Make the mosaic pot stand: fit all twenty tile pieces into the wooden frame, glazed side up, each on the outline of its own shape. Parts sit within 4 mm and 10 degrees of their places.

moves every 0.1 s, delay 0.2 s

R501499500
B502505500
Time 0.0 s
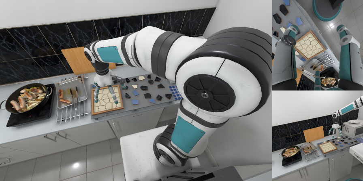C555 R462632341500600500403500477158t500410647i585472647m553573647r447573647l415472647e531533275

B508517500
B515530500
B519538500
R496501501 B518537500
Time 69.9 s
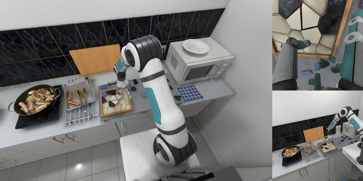C555 R478698391500600499551501586073t500456647i613463629m526536646r474536646l387463629e510562327

R533507522500478500500
R524508516500485500500
R515507510501491500500
R507504504501495500500
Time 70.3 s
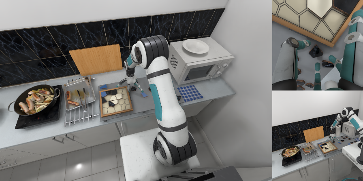C555 R491700401499600499521501598073t500456647i613463629m526536646r474536646l387463629e516565333

hold
hold
R502504499500500499500t500502500m499499500r501499500
R503510500t500505500m497496500r503496500
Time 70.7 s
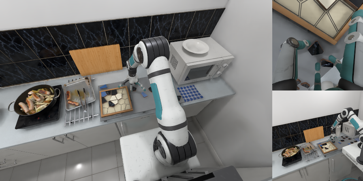C555 R493702402499600500516500599073t500456647i613463629m526536646r474536646l387463629e516566334

R502513500t500508500m495494500r505493500
R502511500t500510500m494492500r506491500
R502507499t500511500m493491500r507491500
R502504499t500511500m493491500r507491500
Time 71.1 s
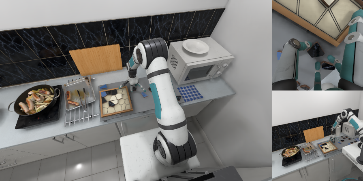C555 R494707402500600500516500599058t500464647i613463629m522531646r478530647l387463629e516569336

Rt500511500m493491500r507491500
Rt500505500m497496500r503496500
Rm499498500r501498500
Rt500504497i499500501m498497498r501498498l501501501
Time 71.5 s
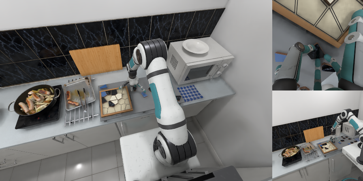C555 R494707402500600500516500599036t500474647i613463629m516522647r485521647l387463629e515570337

Rt500507496i496501503m497495497r503495497l505502505
Rt500508496i493503506m496494497r504495497l506502505
Ri494502505l506502505
R501497499i494502505l506502505
R501492499i494502505l506502505
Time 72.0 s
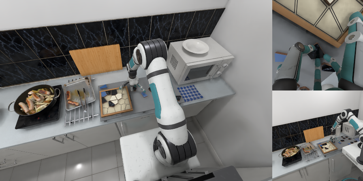C555 R494708402500600500516500599036t500474647i608465634m516522646r485520646l392465634e515570337

R501485499i494502504l506502504
R501480498500499500500i494502504l506502504
R499480497500495500500t500502500i494502504r501498500l506502504
R497486497500493500500t500496503i513496489m501502502r498502502l487496489
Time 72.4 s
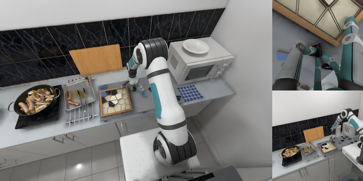C555 R494704402500600500516500599024t500482643i600467639m512517644r489516644l400467639e516566334

Ri514495489m502503502l486495489
Rt500495502i513496490m502503502r498503502
R502499499t500499501m500499501r499501501l495498496
Rt500502499i500500499m499498499r501499499l500500499
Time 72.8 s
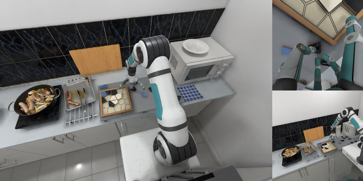C555 R492699402500600500510500600027t500479646i608465633m513518646r488517645l392465633e516565333

R501499499t500506498i498501502m498496498r502497498l502501502
R502499499500497500500t500501499i499500500m500500499r500500499l501500500
R503499499500491501500t500487501i503499497m507510501r493510501l497499497
R505499499500482501500t500476502m513518502r487518502
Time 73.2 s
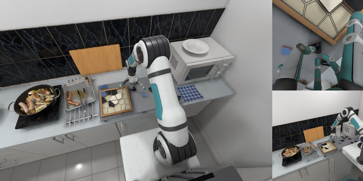C555 R493699401500600500509500600024t500481645i610465632m513517645r488516645l391464632e516564333

R507500499500472500500t500478501i503499498m512517501r487518501l497499498
R508501499500469500500i504499496l496499496
R508503499500470500500i503499497l497499497
R506505499500477500500
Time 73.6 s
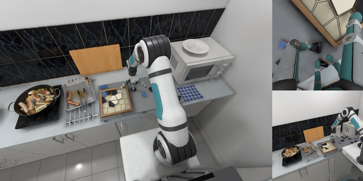C555 R494699401500600500478500597067t500458647i610464632m524533647r476533647l390464631e517564333

R504505499500485500500m501501500
R503503500500493500500
R502500500
hold
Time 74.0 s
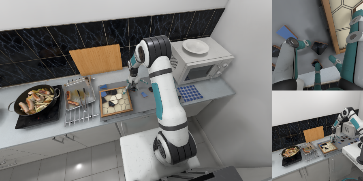C555 R496701401500600500450500587074t500455646i613463629m526536646r473537646l387463629e518565334

hold
R500504500
R500510500t500504500m498497500r502497500
R500513500t500507500m496494500r504494500
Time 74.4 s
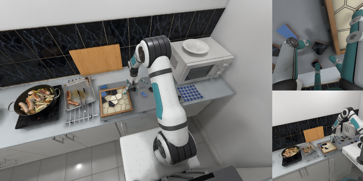C555 R496702402500600500450500586074t500455646i613463629m527536646r473537646l387463629e517566334

R501511500t500510500m494492500r506492500
R501507499t500511500m493491500r507491500
R501504499t500511500m493491500r507491500
Rt500511500m493490500r507491500
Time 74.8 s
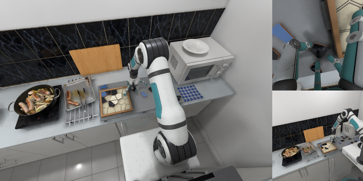C555 R496707402500600500450500586055t500466647i613463629m521529647r479529646l387463629e517569336

Rt500502499i499500501m499498499r501499499l501500501
Rt500506498i496501503m497496498r503496498l504501504
Rt500507497i494502505m496495498r503495498l506502505
Ri494502505l506502506
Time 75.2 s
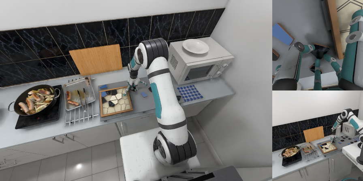C555 R496708402500600500450500586039t500473646i612464630m516523646r484523646l388463630e517569337

R502500499t500508497i494502505m496494498r504494498l506502505
R502500499i494502505m496494497l506502505
R502497499i494502504l506502505
R501493499i494502504l506502504
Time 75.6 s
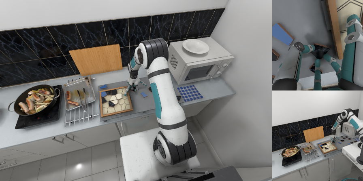C555 R496708402500600500450500586039t500473646i604466636m516522647r484523646l395466636e517569337

R501485499i494502504
R500479498501501500500i493502504
R497479496501505500500i493502504l504502502
R492484492500511500500i494502503l505502503
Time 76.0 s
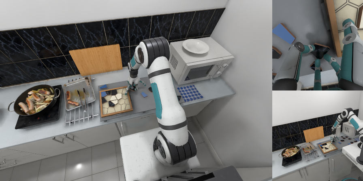C555 R496702401500600500450500587039t500474646i597468641m516522647r484522646l402468640e517566334

R483489485499520500500i495502503l505502503
R474492478499529501500l505502502
R469494475500534501500
R469496474500536500500l503501501
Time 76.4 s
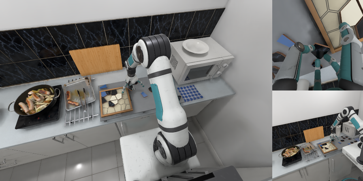C555 R488697396500600500477500597038t500474646i590471645m516523647r484522646l408470644e514561329

R468497474500536500500
R469498473500536500500
R469498474500536501500
R469498474500536501500
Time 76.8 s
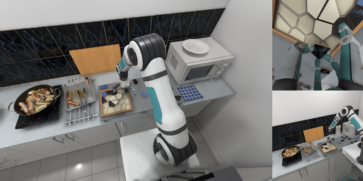C555 R474696385501600500529500596038t500474646i589471645m516523647r484522646l410471645e508559324

R468498474500536501500
R468499474499536500500
R469499474499536500500
R469499474500536501500
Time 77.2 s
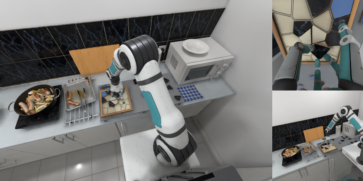C555 R460696374500600500574500567038t500474646i589471645m516523647r484522646l410471645e501558319

R469501474500536501500
R469503474500536501500
R472505476500533500500
R476505480500528500500
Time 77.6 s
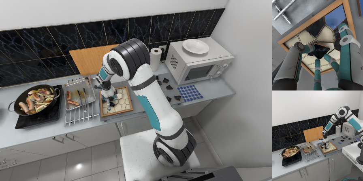C555 R446697363500600500598500520038t500474646i589471645m516523647r484522646l410471645e494559314

R484506486500520501500
R491506491500512501500
R496503495500506501500
hold
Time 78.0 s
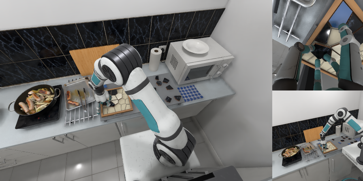C555 R438700357500600500599500489038t500474646i589471645m516523647r484522646l410471645e490561312

hold
hold
R502500500500499500500
R503502499500498500500
R503503499500498500500
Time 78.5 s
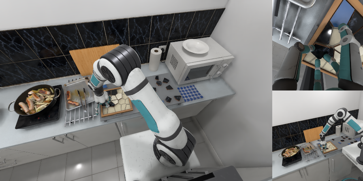C555 R438700357500600500599500487038t500474646i589471645m516523647r484522646l410471645e489562312

R502504499
R502505499500499500500
R501504499
R501502499
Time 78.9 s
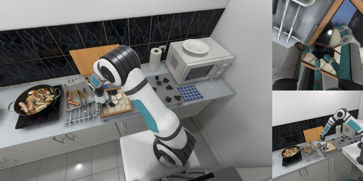C555 R438702357500600500599500489038t500474646i589471645m516523647r484522646l410471645e489563313

hold
hold
hold
Rt500506497i501499499m496495497r503496498l499499500
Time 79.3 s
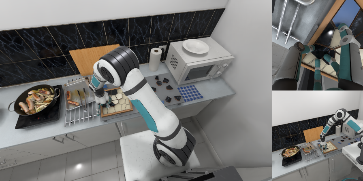C555 R438704357500600500599500490038t500474646i589471645m516523647r484522646l410471645e488563313

Rt500500499i510497494m500500499r500500499l491497495
R501497500t500492500i517495489m504505500r496506500l487496492
R501495499t500489500m506507500r494508500l483495489
R501492499i512496491r495507501l485495489
R503490500i508497494m503504500l490496492
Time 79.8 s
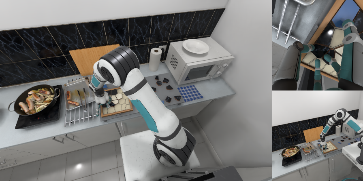C555 R438703357500600500599500490049t500467646i603467637m519526646r481526646l397467637e489563313

R507489505i506498495
R513489511500499500500i504499497
R524491523500497500500i502499498
R534493533500495500500
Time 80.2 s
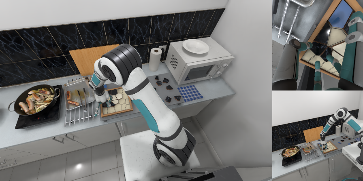C555 R441699359500600500600500490058t500463646i612464630m522530646r479530647l387463629e491560313

R540496539500495500500
R541497541500495500500
R541498541500495500500
R541498541501495500500
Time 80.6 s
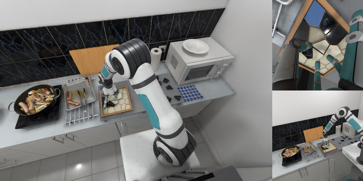C555 R456697375499600499600501497058t500463646i613463629m522530646r479530647l387463629e499560319

R541498541501495499500
R541498541501495499500
R541499541500495500500
R541499541500495500500
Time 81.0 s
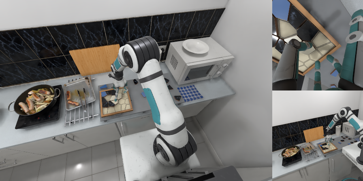C555 R473697393500600500600500505058t500463646i613463629m522530646r479530647l387463629e507563328

R541500541501495500500
R541502540501495500500
R537505536501496500500
R532507531500497499500
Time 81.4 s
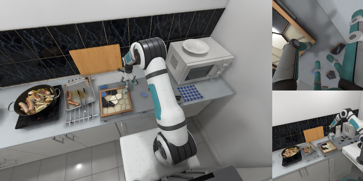C555 R490697411499600500599501513058t500463646i613463629m522530646r479530647l387463629e516569336

R522508522500497499500
R514508513501498500500
R507504505
hold
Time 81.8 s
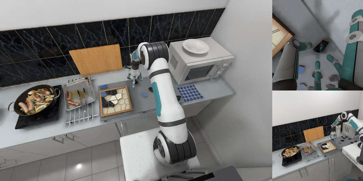C555 R500701421500600499599500517058t500463646i613463629m522530646r479530647l387463629e520576342

hold
hold
hold
R501505499t500503500m498498500r502497500
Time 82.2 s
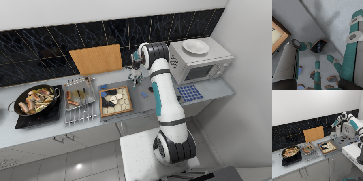C555 R501701421500600500599500517058t500463646i613463629m522530646r479530647l387463629e520576342

R501510498t500506500m496495500r504494500
R501513498t500509500m494492500r506492500
R501511498t500510500m493491500r507491500
R501508499t500511500m493491500r507491500
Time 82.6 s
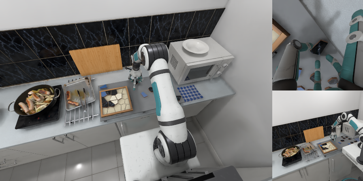C555 R501705421500600500599500517047t500468646i613463629m519526647r482525647l387463629e520578343

R501504499t500511501m493490500r507490500
Rt500510501m497495500r503495500
Rt500504500m497495500r500499499
Rt500502499m499498499r502497498
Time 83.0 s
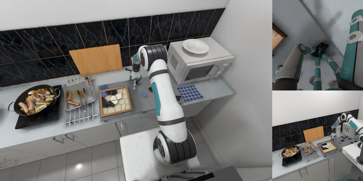C555 R501707421500600500599500517023t500481647i613463629m512516647r488516648l387463629e520580344

Rt500505496i498501502m497496497r504494497l501501501
Rt500508495i494502505m495494496r506492496l504502504
Rt500509495i494502505m495493496l506502506
R501500499i494502505l506502505
R501498499i494502505l506502505
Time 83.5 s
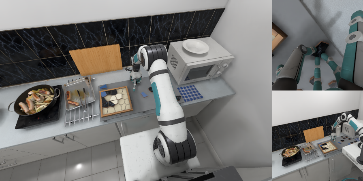C555 R501707421500600500599500517022t500481647i611464631m512515647r488515647l389464631e520580344

R501494499i494502505l506502505
R501488499t500508496i494502504m496494496r505493496l506502505
R501483498500499500500i494502504
R500481495500495500500i494502504
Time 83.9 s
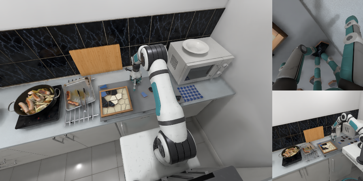C555 R501706421500600500599500517022t500481647i603467638m512515647r488515647l397466638e520578343

R497482490500489500500i493502504m495494497
R493486481500478500500
R491490472500469500500
R489493468500464500500t500509496i497501502m495494496r506493496
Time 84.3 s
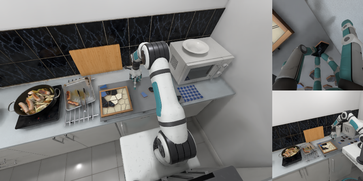C555 R500700419500600500597500525022t500481647i596469642m512515647r488515647l400468640e520574341

R488495467499463500500i497501501
R488497467499462500500
R488497467500462500500
R488498467500462500500i499501500
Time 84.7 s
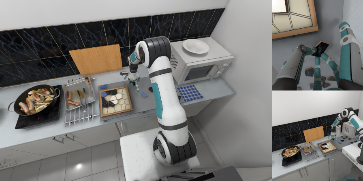C555 R494697405500600500568500574022t500481647i590470645m512515647r489515647l400468640e517564332

R488498467499462500500
R488499467499462500500
R488499467500462501500
R488499467500462501500
